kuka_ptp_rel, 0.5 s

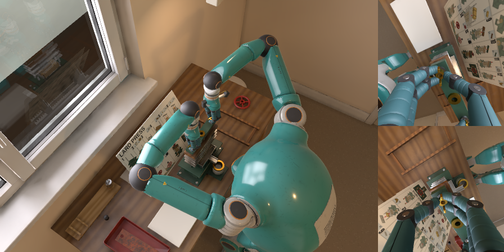R joints 123 74 -78 124 -67 87 103, 385 -151 285, -4 3 -100, -90 43 5, 4, tips 0 -10 144, 12 10 146, -12 13 146. L joints 124 46 -73 111 -71 93 67, 382 14 284, -4 3 -100, 89 -45 -4, 5, tips 0 12 145, 12 -11 146, -12 -8 145. Torso joints 409. Base. Camera -7 602 1511, 31 -45 -84, -84 -55 -1

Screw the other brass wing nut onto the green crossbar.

R: PTP_REL {A1 0.94, A2 0.44, A3 -0.08, A4 0.30, A5 0.50, A6 -0.07, A7 10.01}
R: GRIP(0.0)
R: SET_thumb({thumb_x 0.0, thumb_y -4.0, thumb_z 3.0})
R: SET_index({index_x 0.0, index_y 3.0, index_z 1.3})
R: SET_middle({middle_x 0.0, middle_y 4.1, middle_z 1.9})
L: PTP_REL {A1 -0.19, A2 -0.49, A3 1.35, A4 -0.15, A5 -0.11, A6 1.53, A7 -9.37}
L: GRIP(0.0)
L: SET_thumb({thumb_x 0.0, thumb_y 3.7, thumb_z 2.2})
L: SET_index({index_x 0.0, index_y -3.2, index_z 2.5})
L: SET_middle({middle_x 0.0, middle_y -2.0, middle_z 1.2})
